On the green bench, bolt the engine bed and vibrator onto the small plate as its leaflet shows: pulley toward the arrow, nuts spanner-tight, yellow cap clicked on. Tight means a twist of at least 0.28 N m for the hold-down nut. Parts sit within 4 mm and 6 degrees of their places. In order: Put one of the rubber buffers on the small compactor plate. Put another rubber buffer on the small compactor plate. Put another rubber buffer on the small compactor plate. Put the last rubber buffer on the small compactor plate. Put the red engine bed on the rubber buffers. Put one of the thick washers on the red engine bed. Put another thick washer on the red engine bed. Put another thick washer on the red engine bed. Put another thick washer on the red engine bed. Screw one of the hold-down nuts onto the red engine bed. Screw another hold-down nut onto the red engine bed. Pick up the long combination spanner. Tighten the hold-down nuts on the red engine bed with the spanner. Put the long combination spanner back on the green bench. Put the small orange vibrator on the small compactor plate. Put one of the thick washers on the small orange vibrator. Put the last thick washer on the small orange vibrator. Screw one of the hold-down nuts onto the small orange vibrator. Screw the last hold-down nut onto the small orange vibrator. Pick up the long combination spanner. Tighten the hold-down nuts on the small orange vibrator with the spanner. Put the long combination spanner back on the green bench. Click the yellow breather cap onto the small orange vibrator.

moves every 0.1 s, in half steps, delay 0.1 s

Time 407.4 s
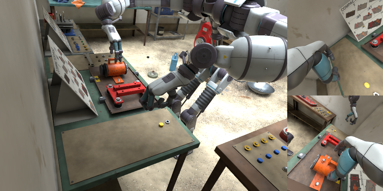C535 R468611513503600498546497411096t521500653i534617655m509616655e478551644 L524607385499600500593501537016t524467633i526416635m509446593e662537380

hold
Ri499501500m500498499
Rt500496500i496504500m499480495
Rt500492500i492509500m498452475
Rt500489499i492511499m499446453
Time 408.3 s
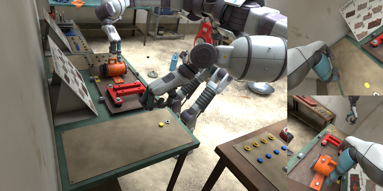C535 R468611512503600498546497411085t521487652i522629653m509555596e478551644 L524607385499600500593501537016t524467633i526416635m509446593e662537380

Rt500504501
R497492505t500507501i499497501
R494478515500502500500t500510501i499493502
R486478533500512500500t500511500i499491501
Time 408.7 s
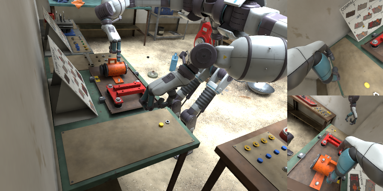C535 R468610513503600498546497411078t521492653i521628653m508554593e478550645 L524607385499600500593501537016t524467633i526416635m509446593e662537380

R477490553500522500500t500511500i500489501
R471502571500530500500t500511500i500490500e540484571
R467506578500534500500t500511500i500490500e546480577
R466510580502534501500t500510497i500490500e548482573
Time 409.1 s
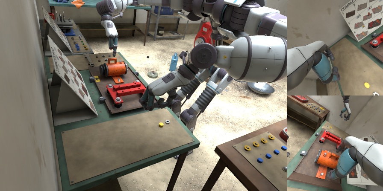C535 R462608526503600498529497404058t521506653i521614655m508554593e484548655 L524607385499600500593501537016t524467633i526416635m509446593e662537380

R466512580502534501500t501510490i500489495e550486567
R466510580502536501500t502511483i501489490e554486567
R466512580502536501500t502509483i502490485e555484565
R466514582501536503500t502507489i503492485
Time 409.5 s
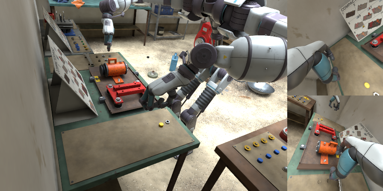C535 R455611543502600498503498400035t523521640i522598647m508554593e495544671 L524607385499600500593501537016t524467633i526416635m509446593e662537380

R466514582502534501500t501506496i503492491
R466512580502534501500t500506498i499500503m500500499
R466514577502536501500t500512497i500494502m500500496
R469526575502536501500t500499500i500499498m500500499
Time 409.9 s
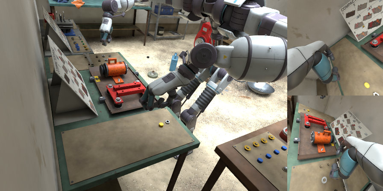C535 R448613558501600499480499402025t524528633i525591638m508554593e506541682 L524607385499600500593501537016t524467633i526416635m509446593e662537380

R471542568502534501500t500498501i501500495m500500501
R478558552501532503500i500502497
R486570533501530503500t500499500i500497498
R493572517501522503500t500499500i500498500
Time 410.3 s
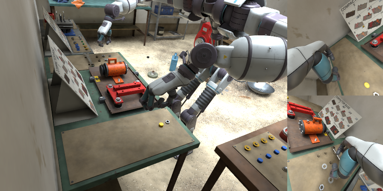C535 R442624574500600499452499412023t524529633i525590635m508554593e515540688 L525607385499600500593501537016t524467633i526416635m509446593e662537380

R497566505
R500552500502502501500
R501536498
R500520500
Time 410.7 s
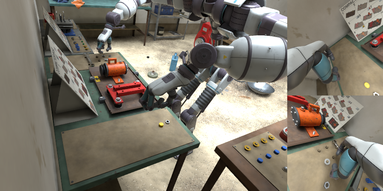C535 R441636575500600500446500416023t524528633i525588635m508554593e514543688 L524607385499600500593501537016t524467633i526416635m509446593e662537380

hold
hold
R503504499
R508518493
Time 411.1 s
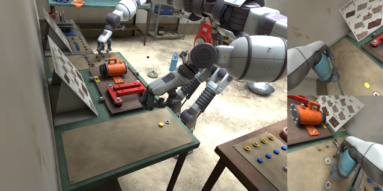C535 R441638575500600500446500416023t524528633i525588635m508554593e513543687 L524607385499600500593501537016t524467633i526416635m509446593e662537380

R517532487e489502491
R517540487e486508488
R509542492e488512489
R505536498
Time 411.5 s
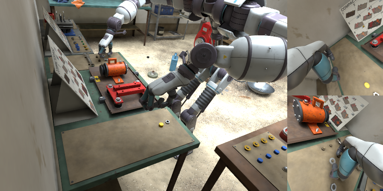C535 R444645573500600500446500416023t524528633i525588635m508554593e511544686 L524607385499600500593501537016t524467633i526416635m509446593e662537380

R500520500
hold
hold
Rt500502500i500498500
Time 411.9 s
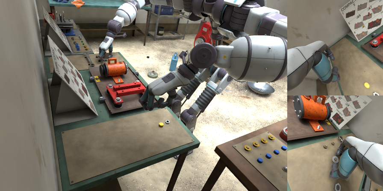C535 R445649573500600500446500416023t524528633i525588635m508554593e510546685 L524607385499600500593501537016t524467633i526416635m509446593e662537380

Rt500505500i501495500
Ri501495500
Ri501495500
Rt500502500i500495500
Ri500495500
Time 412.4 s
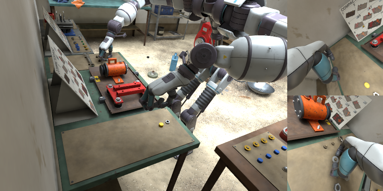C535 R444649573500600500446500416016t524532633i526583635m508554593e510546685 L524607385499600500593501537016t524467633i526416635m509446593e662537380

Rt500502500i500495500
Rt500503500i501495500
Rt500499500i500499500
Rt500501499i500498499m500500498
Ri500498498m500500496
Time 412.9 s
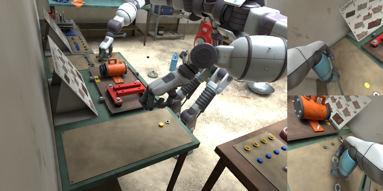C535 R444649573500600500446500416012t524534634i526578636m508554593e510546685 L524607385499600500593501537016t524467633i526416635m509446593e662537380

Rt500502499i500497498
Rm500500496
Rm500500497
R500496500m500500497
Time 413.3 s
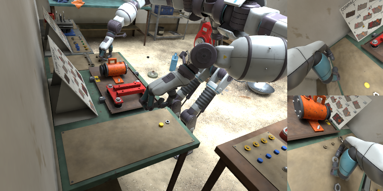C535 R444649573500600500446500416011t524535633i526578635m508554588e510546685 L524607385499600500593501537016t524467633i526416635m509446593e662537380

R500490500
R500484500
R500480500
R500478500
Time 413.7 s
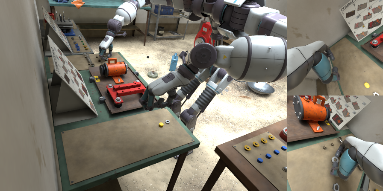C535 R444647573500600500446500416011t524535633i526578635m508554586e511545685 L524607385499600500593501537016t524467633i526416635m509446593e662537380

R500476500
R500476500
R500472500
R500462500
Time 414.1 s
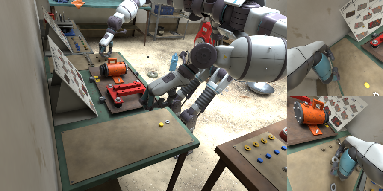C535 R445642573500600500446500416011t524535633i526578635m508554586e512544686 L524607385499600500593501537016t524467633i526416635m509446593e662537380

R501450498
R501432498
R500416496
R508406477500502500500
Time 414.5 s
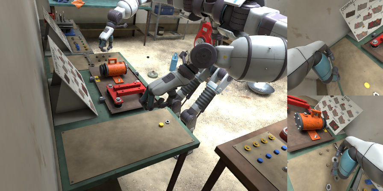C535 R445629573499600500446500416011t524535633i526578635m508554586e514541688 L524607385499600500593501537016t524467633i526416635m509446593e662537380

R518412455501508498500
R530440430501512498500
R539470407500512500500e451512461
R542490397500512500500e439516450
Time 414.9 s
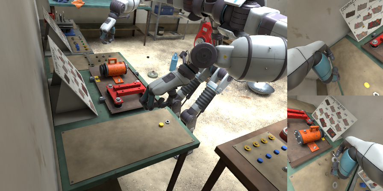C535 R450613561500600500441500419011t524535633i526578635m508554586e513540687 L525607385499600500593501537016t524467633i526416635m509446593e662537380

R543496396500514500500e433520439
R545502397500514500500
R544500398500514500500
R545500399500514500500
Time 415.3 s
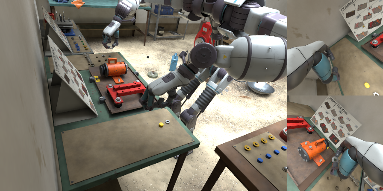C535 R459612539500600500433500426011t524535633i526578635m508554586e498544674 L524607385499600500593501537016t524467633i526416635m509446593e662537380

R545500397500512500500e430530403
R543500396499512502500e433526395
R543502396499514502500e438530387
R544512401500514500500e447536383
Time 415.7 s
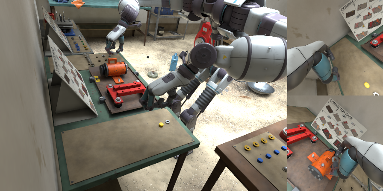C535 R468612517500600500426500433011t524535633i526578635m508554586e483551654 L524607385499600500593501537016t524467633i526416635m509446593e662537380

R541528406502512501500e456542383
R531554428502512501500e472548406
R521576454500512500500e490552437
R511578481e503546470
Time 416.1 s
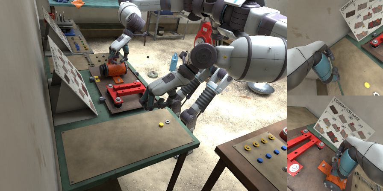C535 R476621499500600501419501441011t524535633i526578635m508554586e474560630 L524607385499600500593501537016t524467633i526416635m509446593e662537380

R503568495499502502500e508536491
R500550500e507524499
R501534503
R499516502
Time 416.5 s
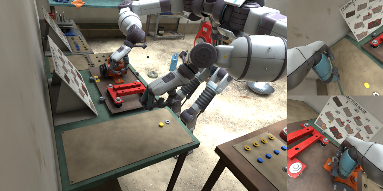C535 R476633497500600500418500443011t524535633i526578635m508554586e475568626 L524607385499600500593501537016t524467633i526416635m509446593e662537380

R500504500
hold
hold
R500502500
R500506500
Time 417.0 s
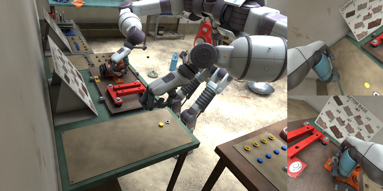C535 R477635497500600500418500443011t524535633i526578635m508554586e475569626 L524607385499600500593501537016t524467633i526416635m509446593e662537380

R500510500
R500510500
R500512500
R502512501
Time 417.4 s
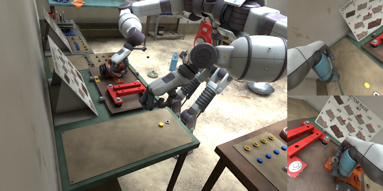C535 R476637497500600500418500443011t524535633i526578635m508554586e475570626 L524607385499600500593501537016t524467633i526416635m509446593e662537380

R502512501
R500510500
R500510500
R501512498
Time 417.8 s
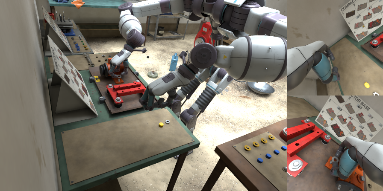C535 R477640497500600500418500443011t524535633i526578635m508554586e476571626 L524607385499600500593501537016t524467633i526416635m509446593e662537380

R501510498
R501506498
R501504498
hold
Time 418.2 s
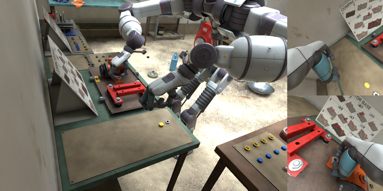C535 R477641497500600500418500443011t524535633i526578635m508554586e476572626 L524607385499600500593501537016t524467633i526416635m509446593e662537380

R500504500
R500506500
R500506500
R500506500
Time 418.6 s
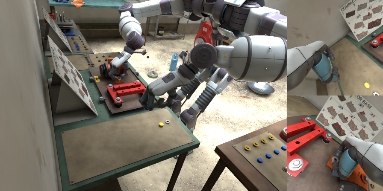C535 R477642496500600500418500443011t524535633i526578635m508554586e476573626 L524607385499600500593501537016t524467633i526416635m509446593e662537380

R500508500
R500510500
R500510500
R500510500e499498497
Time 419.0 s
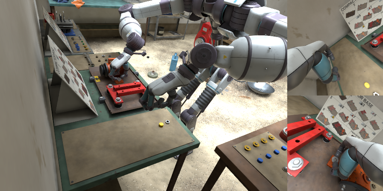C535 R477644497500600500418500443011t524535633i526578635m508554586e477574626 L524607385499600500593501537016t524467633i526416635m509446593e662537380

R502510501
R500508500
R500510500
R500510500
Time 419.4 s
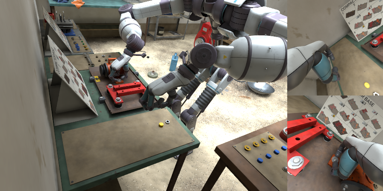C535 R477646497500600500418500443011t524535633i526578635m508554586e477574626 L524607385499600500593501537016t524467633i526416635m509446593e662537380

hold
R500500500
hold
hold
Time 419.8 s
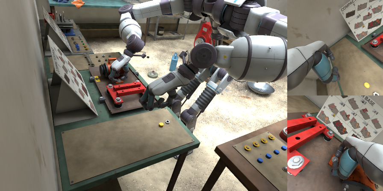C535 R477647497500600500418500443011t524535633i526578635m508554586e477575626 L524607385499600500593501537016t524467633i526416635m509446593e662537380

hold
hold
hold
Ri500498500
Ri500499500
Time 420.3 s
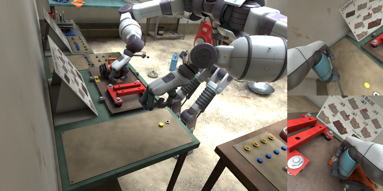C535 R477647497500600500418500443011t524535633i526578635m508554586e477575626 L524607385499600500593501537016t524467633i526416635m509446593e662537380

Rt500499500i500500499
Ri500501500
hold
Rt500498500i500502500
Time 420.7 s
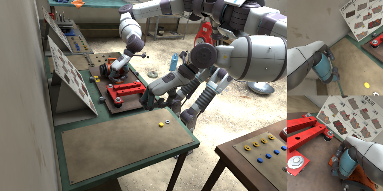C535 R477647497500600500418500443012t524534633i526578635m508554586e477575626 L524607385499600500593501537016t524467633i526416635m509446593e662537380

Rt500497500i499504500
Rt500494500i499509500m500500502
Rt500495500i499508500m500500504
Rt500497500i499507500m500500505
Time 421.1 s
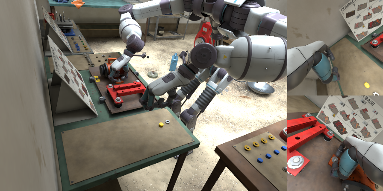C535 R477647497500600500418500443017t524531633i526582635m508554586e477575626 L524607385499600500593501537016t524467633i526416635m509446593e662537380

Ri499504501m500500504
Ri499503501m500500503
Ri500500501
Ri500499500
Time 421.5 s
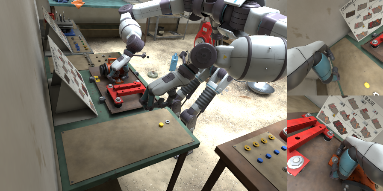C535 R477647497500600500418500443024t524528633i525590636m508554592e477575626 L524607385499600500593501537016t524467633i526416635m509446593e662537380

Rm500500501
hold
R500486500
R500464500
R500438500
R501420498e486460501
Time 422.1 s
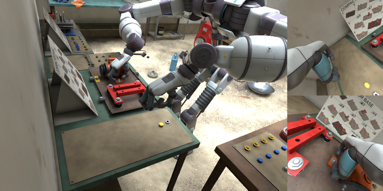C535 R477643497500600500418500443023t524528633i525589635m508554593e477573626 L524607385499600500593501537016t524467633i526416635m509446593e662537380

R499404502e485450503
R496396507e486446508
R487406527501496498500e496444535
R475422552501492498500e509444565
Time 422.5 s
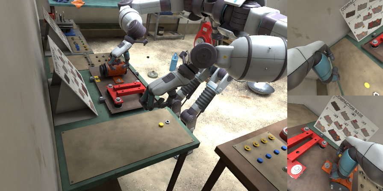C535 R477624497499600500418499443023t524528633i525589635m508554593e474564627 L524607385499600500593501537016t524467633i526416635m509446593e662537380

R463448578500490500500e527452595
R456476595500490500500e543464611
R455492601501488498500e554470613
R455500601501488498500e558468609
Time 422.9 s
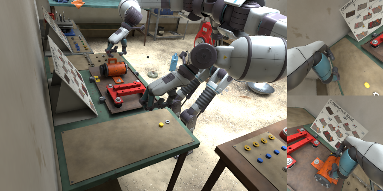C535 R470612512499600500422499437023t524528633i525589635m508554593e479554645 L524607385499600500593501537016t524467633i526416635m509446593e662537380

R454502598500490500500e562466602
R452500597500490500500
R453500600501490498500
R455502601501490498500
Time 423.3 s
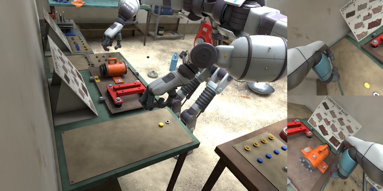C535 R460612534499600500428500431023t524528633i525589635m508554593e493547667 L524607385499600500593501537016t524467633i526416635m509446593e662536380

R453498600498490499500
R454498598498490499500
R454500598500490500500
R454502598500490500500
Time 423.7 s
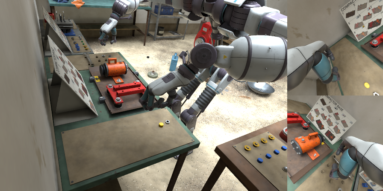C535 R450612555500600500434500425023t524528633i525589635m508554593e507541683 L524607385499600500593501537016t524467633i526416635m509446593e662537380

R453502600500490500500
R453502600500490500500
R457518593501490498500
R462540584501490498500
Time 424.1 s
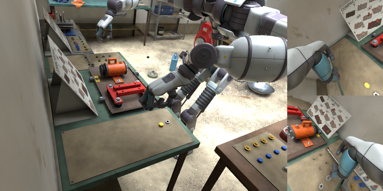C535 R440612577499600500440499420023t524528633i525589635m508554593e519537691 L524607385499600500593501537016t524467633i526416635m509446593e662537380

R472566562500490500500
R482584536502492501500
R492584514
R498572503
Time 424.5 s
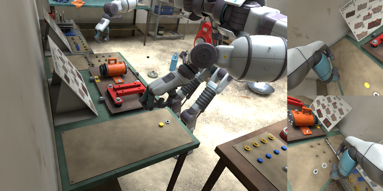C535 R434625590500600500446500416023t524528633i525589635m508554593e521537693 L525607385499600500593501537016t524467633i526416635m509446593e662537380

R502554501
R502536501
R500520500
hold
